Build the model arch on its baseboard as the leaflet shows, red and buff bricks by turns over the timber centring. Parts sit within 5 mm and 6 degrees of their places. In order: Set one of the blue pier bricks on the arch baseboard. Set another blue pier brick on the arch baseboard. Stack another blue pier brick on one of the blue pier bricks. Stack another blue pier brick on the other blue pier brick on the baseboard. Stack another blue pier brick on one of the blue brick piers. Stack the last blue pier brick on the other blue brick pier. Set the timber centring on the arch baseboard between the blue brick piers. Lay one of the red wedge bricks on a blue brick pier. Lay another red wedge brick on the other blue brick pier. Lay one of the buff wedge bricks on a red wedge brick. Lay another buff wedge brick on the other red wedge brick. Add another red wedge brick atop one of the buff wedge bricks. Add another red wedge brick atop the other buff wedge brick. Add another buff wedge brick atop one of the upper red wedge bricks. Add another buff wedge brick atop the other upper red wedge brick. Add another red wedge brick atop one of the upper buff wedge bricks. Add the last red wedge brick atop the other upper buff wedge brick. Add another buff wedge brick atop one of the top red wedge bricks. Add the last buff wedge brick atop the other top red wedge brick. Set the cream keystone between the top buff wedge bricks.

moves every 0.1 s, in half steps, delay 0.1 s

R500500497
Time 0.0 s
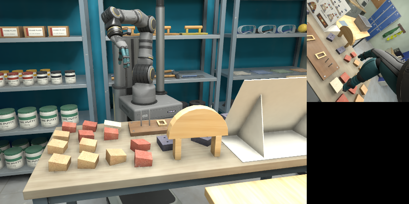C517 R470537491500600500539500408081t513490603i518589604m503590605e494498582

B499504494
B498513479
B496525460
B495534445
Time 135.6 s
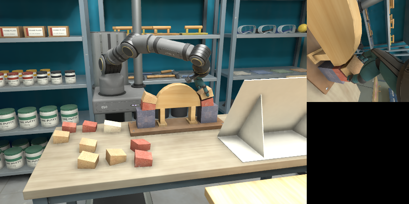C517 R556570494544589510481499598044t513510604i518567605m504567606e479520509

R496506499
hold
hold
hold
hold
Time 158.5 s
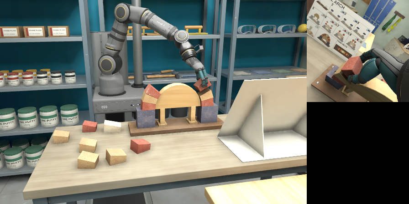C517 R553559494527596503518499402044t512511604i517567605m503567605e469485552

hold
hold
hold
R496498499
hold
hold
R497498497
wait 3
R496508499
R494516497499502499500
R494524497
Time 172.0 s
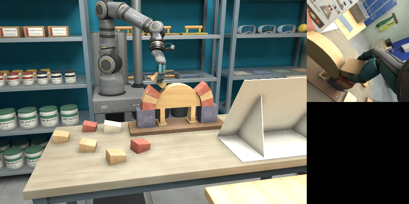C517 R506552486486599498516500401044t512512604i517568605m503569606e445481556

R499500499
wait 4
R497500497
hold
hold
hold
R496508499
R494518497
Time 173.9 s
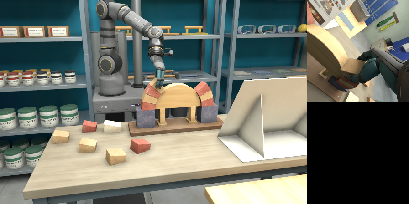C517 R505557486486599498516500401044t512512604i517568605m503569606e446481556

R499500499t502521496i500486498m501491498
R499502499t500507500i500495500m500497500
R499500499t500499500i500501500m500501500
R499496499t500499500
R496482499t500499500i500502500m500502500
R494464497t500499500i500502500m500502500
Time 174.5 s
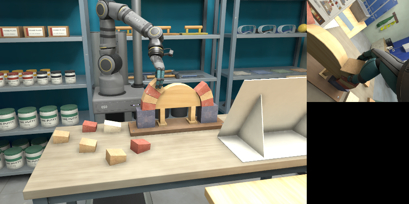C517 R505557486486599498516500401048t512509605i517570605m503570606e446481556

R490444496t500494500i500506500m500505500
R486434489t501489500i500510500m500510500e468500502
R467448462500500497500i500510500m500510500
R448472430501496496500i500504500m500505500
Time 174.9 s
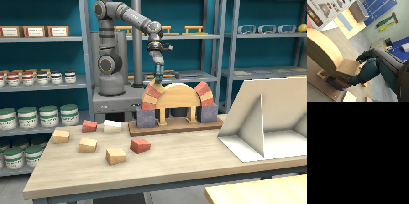C517 R504551485486599498516500401060t512503605i518576606m503576606e443481557

R430508400503492489500i500501500
R421536386503488486500
R423552387502486483500
R429558395502486483500t500501500
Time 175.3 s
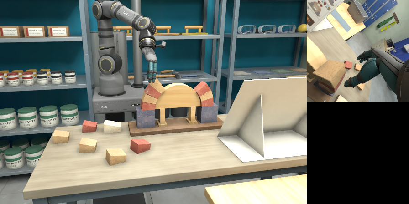C517 R496549474490600499519501402071t513497605i518581606m503581606e442481555

R439552408501488484500
R446546418501490487500
R453540427500492489500
R455538432498492490500
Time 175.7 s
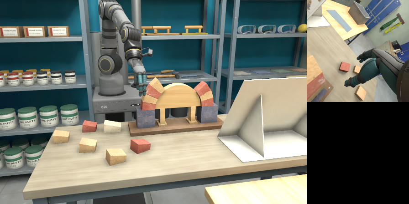C517 R487558460498600501526502403070t513498605i518581606m503581606e450481551

R455542432500490489500
R450548427500490489500
R445558416503488486500
R437566404504486484500
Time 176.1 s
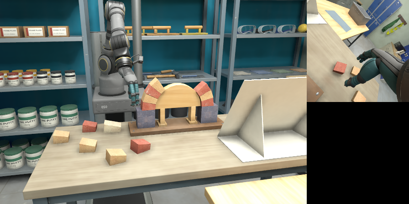C517 R480565448504600502531501405070t513498605i518581606m503581606e458485539

R433576394505484480500
R430582388505482480500e489582362
R431586390505484480500
R437588395504486482500
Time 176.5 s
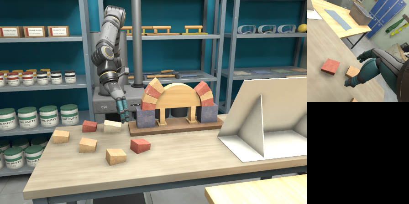C517 R471576433512599506538501408070t513498605i518581606m503581606e458495520

R452580418503490486500
R466568440
R485550466
R495534485499498499500
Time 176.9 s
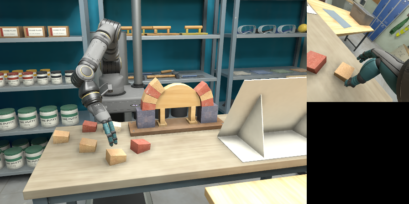C517 R463588420518598509543500410070t513498605i518581606m503581606e454508507

R501520496
hold
hold
R500500500
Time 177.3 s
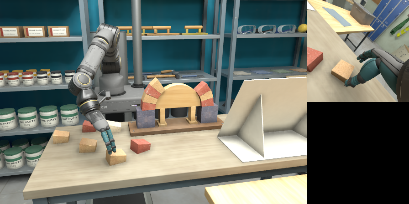C517 R463591419519598509544500410070t513498605i518581606m503581606e454510505

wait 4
R501498501
hold
hold
hold
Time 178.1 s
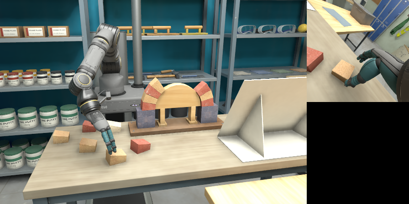C517 R464591419519598509544500410070t513498605i518581606m503581606e454509506

hold
R503510503t500504500i500496500m500496500
R507524507
R513540510t500504500m500496500
R517548511t500504500i500496500m500496500
R516548510m500495500
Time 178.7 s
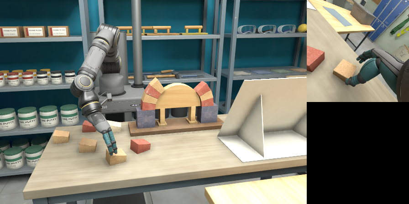C517 R465594420519598509544500410062t513503605i518577606m503577606e454510505

R514542508t500504500i500497500
R510532507i500497500m500495500
R507524504t500504500i500496500m500495500
Rm500494500
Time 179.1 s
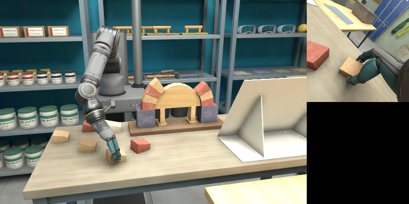C517 R467600421519598509544500410054t513506605i517573606m503572606e454512504

R503508503t500504500i500496500m500499500
Ri500496500
Rt500499500i500496500
R500500500t500504500i500497500m500496499
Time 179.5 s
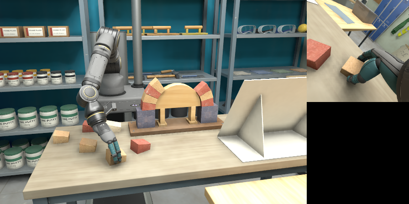C517 R468602422519598509544500410048t513508605i517569606m503570606e454512504

Rt501515498i500491499m500493498
Rt502526495i500485498m500490498
R500498500t502528494i500483497m500490498
R500488500t502528493i500482496m500488497
R500474500t502528493
R499452499
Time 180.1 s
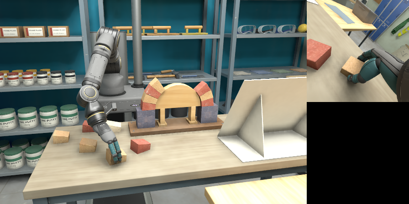C517 R468601422519598509544500410044t513511605i518567605m503568605e454512504

R497438500m501489498
R499432499501500499500
R499442501
R500458500
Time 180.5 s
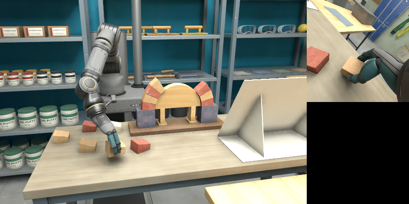C517 R468593422519598509544500410044t513511604i518567605m504568605e455509506

hold
hold
hold
hold
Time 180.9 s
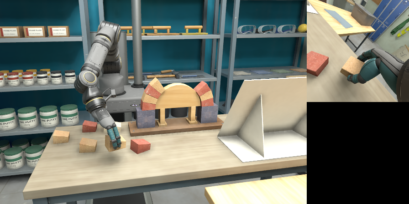C517 R468590422519598509544500410044t513511604i518567605m504568605e455507508

R509482508
R520466519499494501500
R543440539497478506500e521460539
R562422557493456510500e522452549
R578414569490432513500
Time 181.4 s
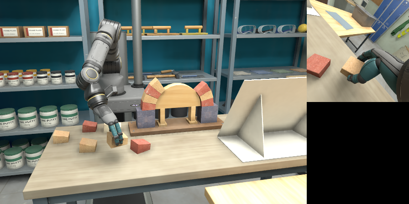C517 R471585425517598509548500412044t513511604i518567605m504568605e457502512

R582412573486414517500
R582416573483404517500
R582416573479398516500
R581418575479396513500
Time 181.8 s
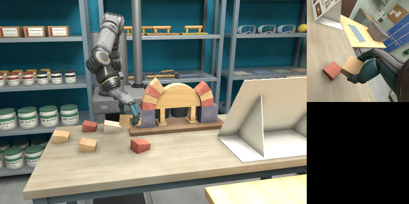C517 R483572435505600507580500439044t513511604i518567605m504568605e458496519

R581420578476394510500
R581422578475394506500
R581424578473394502500
R582428579474394498500
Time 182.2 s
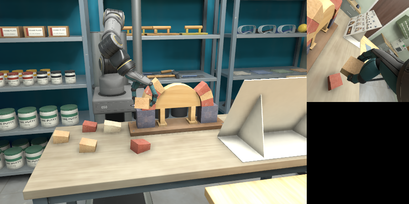C517 R495561446499600495599500489044t513511604i518567605m504568605e459493524

R584432580474394495500
R584438583474394492500
R585442585477394489500
R587452586478396485500
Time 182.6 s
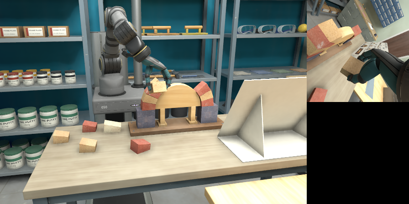C517 R506552457506599484593500535044t513511604i518567605m504568605e459491526

R588460585481396482500e528508499
R589472586484396479500
R592484586485396478500
R592494586488396475500
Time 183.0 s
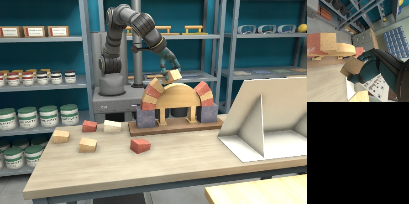C517 R519545469524595481562500579044t513511604i518567605m504568605e462492526

R592502586492398473500
R592510586495404473500
R592520583498414476500
R578532569500436483500
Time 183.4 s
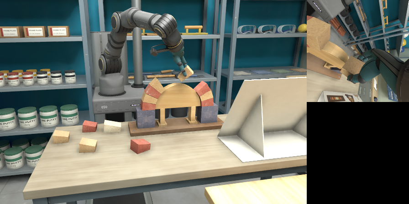C517 R536545484544590497507500600044t513511604i518567605m504568605e471499522

R559538551501460490500
R535536530
R519528515
hold
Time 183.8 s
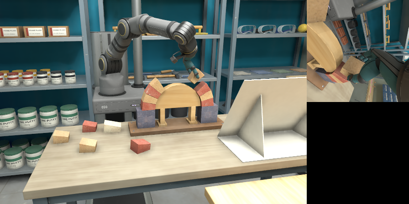C517 R545550492549587507485500599044t513511604i518567605m504568605e476503521

R501508501
hold
Rt503528493i499482497
hold
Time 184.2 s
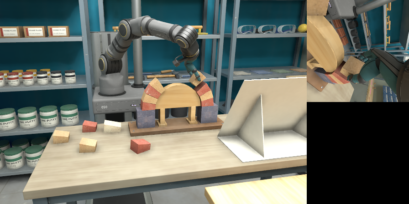C517 R546552493549587508484500599044t513511604i518567605m504568605e476503520

R497498500499500499500
hold
hold
hold
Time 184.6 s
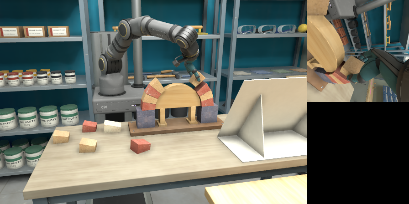C517 R546553493549587507484501599044t515511604i518568605m504568605e476503521

R497508497
R497518497499498499500
R500524497
R501524499
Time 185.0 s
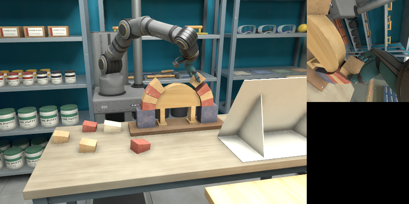C517 R546555493549587507484501599044t515511604i518568605m504568605e476503520

R503520500t500528493
R503514500
R500508500
hold
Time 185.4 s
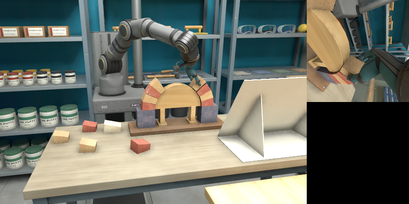C517 R547557493549587507483501599044t514511604i518568605m504568605e477504520

hold
hold
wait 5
R496500499t500514498i499491499m500494499
Rt499500500i500499500m500499500
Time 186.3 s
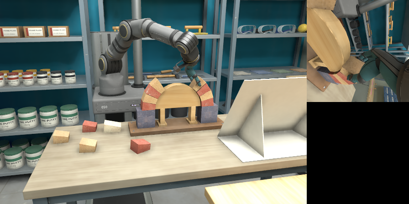C517 R547558493550587507483501599044t514511604i518568605m504568606e477504520

Rt500499500i500501500m500501500
R497494500t500499500i500502500m500502500
R496480499t500499500i500502500m500503500
R494462500t500498500i500503500m500503500
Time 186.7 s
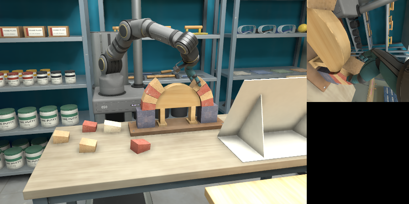C517 R547557493550587507484501599049t514508605i518570605m504570606e477504520

R493444499t500492500i500508500m500508500
R487432496t499489500i500512500m500511500
R470422482499508504500t499492500i500508500m500508500
R448422464500522511500
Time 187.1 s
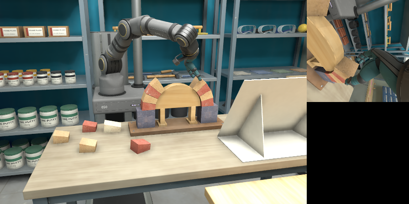C517 R546550493550587507484502599068t513499605i518580606m504579606e476503520

R428444448499544521500
R418474435502566530500
R417504431505580538500t500501500e468468519
R418524429511588541500e475476515
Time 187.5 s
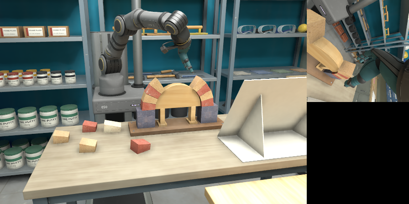C517 R536542485541591497506501600071t513497605i518581606m504581606e472499522

R421534429514592541500e482486507
R421540429518592539500
R422544428522592538500
R422546428528592535500
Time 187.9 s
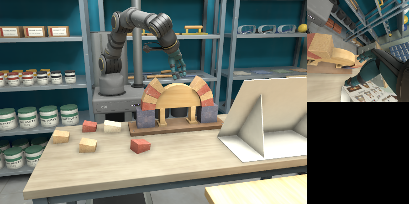C517 R522548473514599490555500583070t513498605i518581606m504581606e467496523

R424550427532592530500
R422552428534594528500
R422554428537594522500
R422554428539592518500
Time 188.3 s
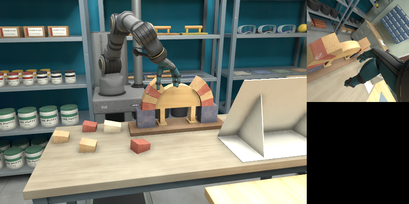C517 R511556462497600505588500548070t513498605i518581606m504581606e465499518

R421556427541592512500
R419556428543592508500
R417558428542592502500
R417558428542592496500
